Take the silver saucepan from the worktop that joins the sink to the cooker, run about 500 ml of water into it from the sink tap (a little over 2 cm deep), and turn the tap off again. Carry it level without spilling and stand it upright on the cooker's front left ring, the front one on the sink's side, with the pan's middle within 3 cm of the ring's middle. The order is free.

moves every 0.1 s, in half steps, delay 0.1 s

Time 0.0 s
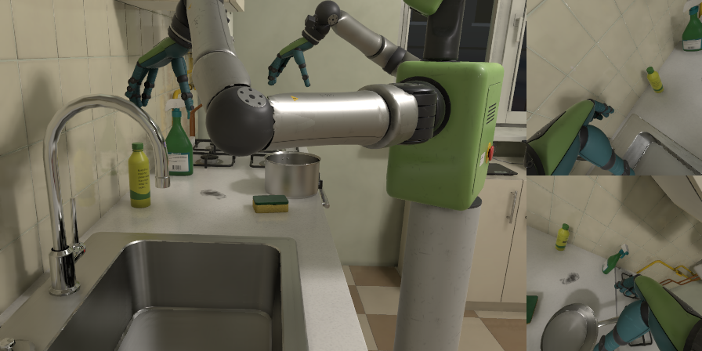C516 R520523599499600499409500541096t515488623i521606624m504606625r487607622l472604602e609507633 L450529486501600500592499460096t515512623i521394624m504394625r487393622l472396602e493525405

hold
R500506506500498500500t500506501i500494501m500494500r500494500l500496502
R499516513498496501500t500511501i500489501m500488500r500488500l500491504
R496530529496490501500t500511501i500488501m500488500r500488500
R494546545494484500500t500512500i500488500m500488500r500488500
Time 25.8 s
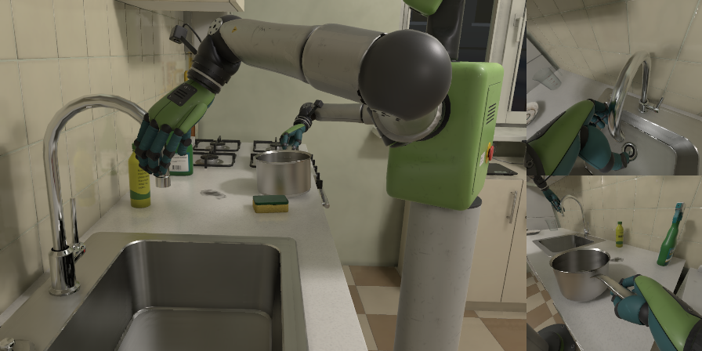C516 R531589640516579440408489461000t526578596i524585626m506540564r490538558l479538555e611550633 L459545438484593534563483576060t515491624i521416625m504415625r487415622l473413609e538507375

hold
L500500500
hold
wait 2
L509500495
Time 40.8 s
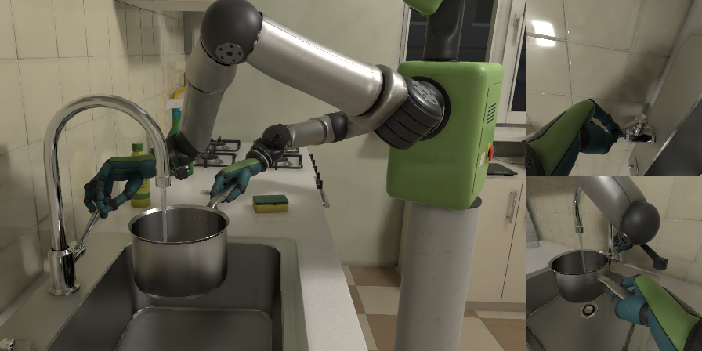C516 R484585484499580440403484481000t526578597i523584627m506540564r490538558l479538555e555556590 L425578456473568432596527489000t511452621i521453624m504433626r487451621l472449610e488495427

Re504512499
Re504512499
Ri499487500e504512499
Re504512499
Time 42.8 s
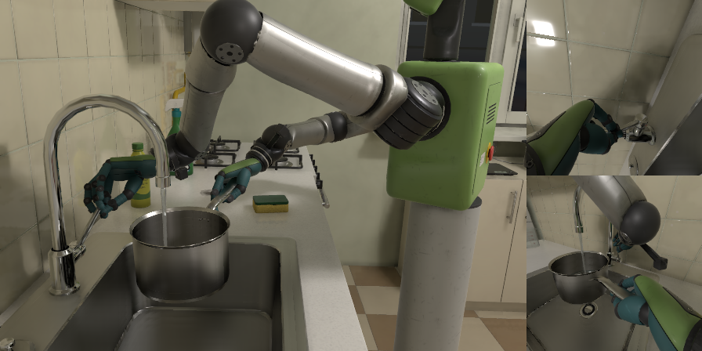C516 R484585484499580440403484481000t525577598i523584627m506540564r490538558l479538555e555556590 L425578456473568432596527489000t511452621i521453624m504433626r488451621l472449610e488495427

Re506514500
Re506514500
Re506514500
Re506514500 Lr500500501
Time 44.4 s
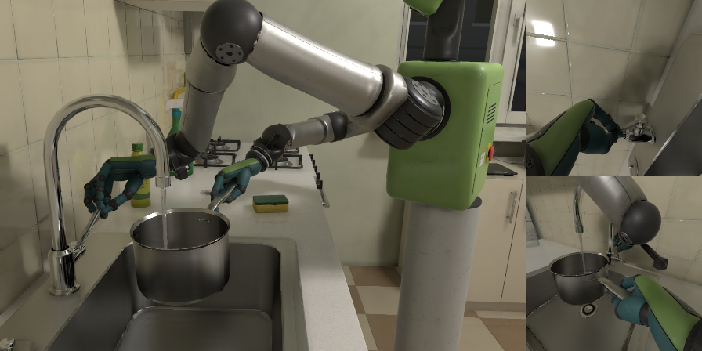C516 R484585484499580440403485481000t525577598i522582627m506540564r490538558l479538555e554556589 L425578456473568432596527489000t511452621i521453624m504433626r488452621l472449610e488495427

Re506514500
Re506514500
Re506514500
Re506516500
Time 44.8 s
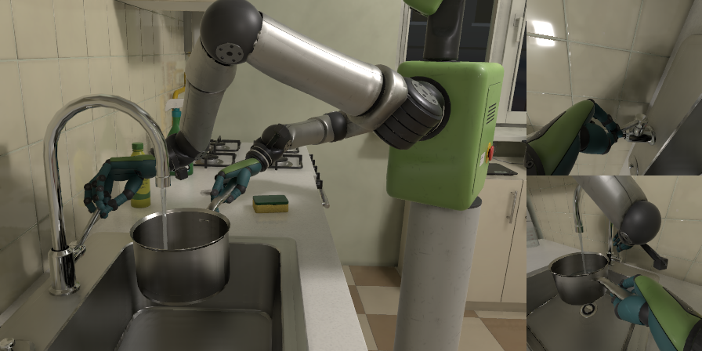C516 R484585484499580441403485481000t525577598i522582627m506540564r490538558l479538555e554556589 L425578456473568432596527489000t511452621i521453624m504433626r488452621l472449610e488495427

Re506516500
Re506516500
Re506516500 Lr500500501
Re506516500
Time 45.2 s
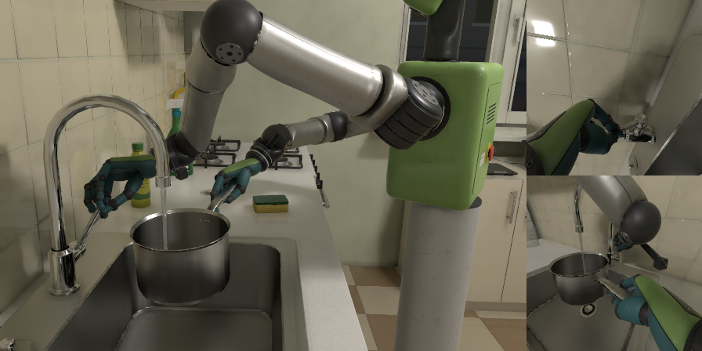C516 R484585484499580441403485481000t525577599i522582627m506540564r490538558l479538555e554556589 L425578456473568432596527489000t511452621i521453624m504433626r488452621l472449610e488495427

Re506516500
Re506516500
Re506516500
Re506516500
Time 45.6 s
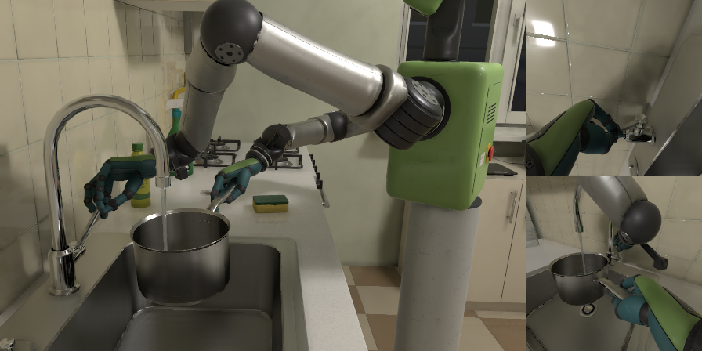C516 R484585484499581441403485481000t525576599i522582627m506540564r490538558l479538555e554556589 L425578456473568432596527489000t511452621i521453624m504433626r487452622l472449610e488495427

Re506516500
Re506516500
Re507516502
Re507516502
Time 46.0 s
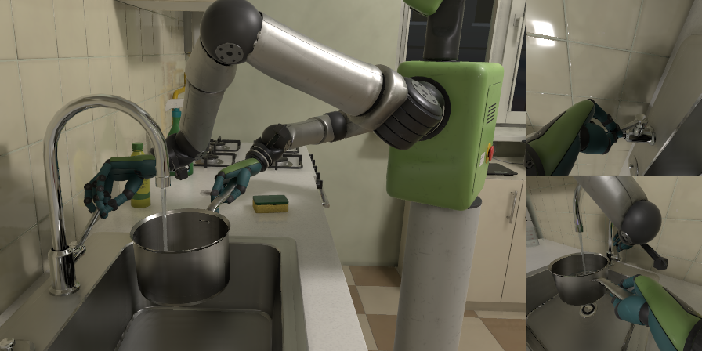C516 R484585484499581441403485481000t525576599i522582627m506540564r490538558l479538555e554556589 L425578456473568432596527489000t511452621i521453624m504433626r487452622l472449610e488495427

Re507516502
Re507516502
Re507516502
Re507516502
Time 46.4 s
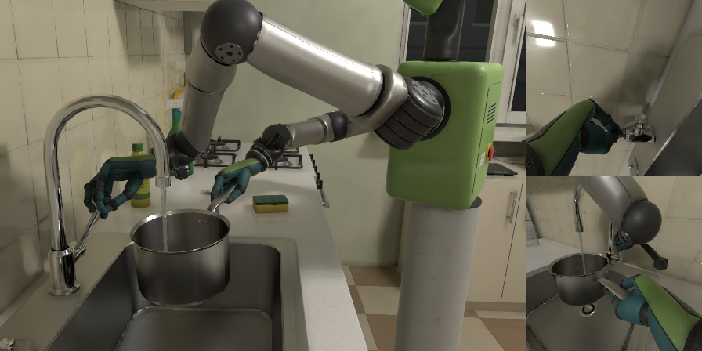C516 R484585484499581441403485481000t525576599i522582627m506540564r490538558l479538555e554556589 L425578456473568432596527489000t511452621i521453624m504433626r487452622l472449610e488495427

Re507516502
Re507516502 Lr500500499
Re507516502
Re507516502 L486500497
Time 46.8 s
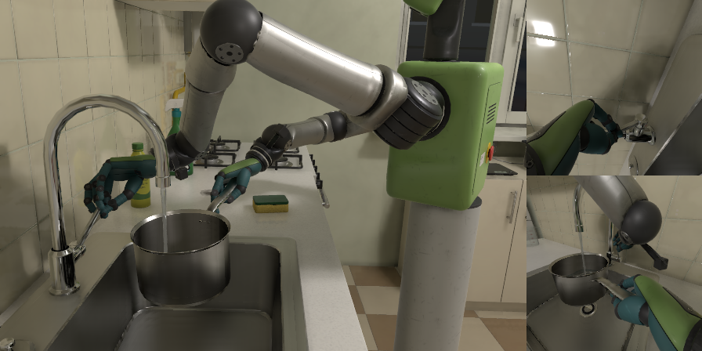C516 R484585484499581441403485481000t525576599i522582627m506540564r490538558l479538555e554556589 L425578456473568432596527489000t511452621i521453624m504433626r487452621l472449610e488495427

Re507516502 L467490498
Re507516502 L452484499m500509497r500499501
Re507518502 L446486499m500508497
Ri500488500e507518502 L448492498r501501500
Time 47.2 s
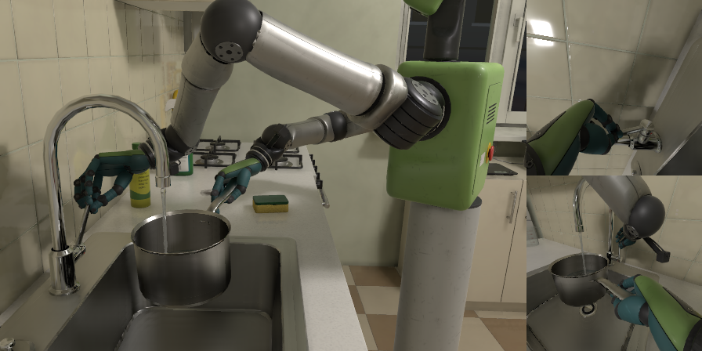C516 R484585484499581441403485481000t524576599i522582627m506540564r490538558l479538555e554556589 L418575456474568432596526489000t512453622i521454624m504436626r487450622l472449610e488494428

Re507518502 L452498497m501507497r501503498
Ri499487500e507518502 L466502496t506483493i498511495m501508497r501502499
Re507518502 Lt506482492i498512495
Ri499486499e507518502 L487504494t506480490m500507497
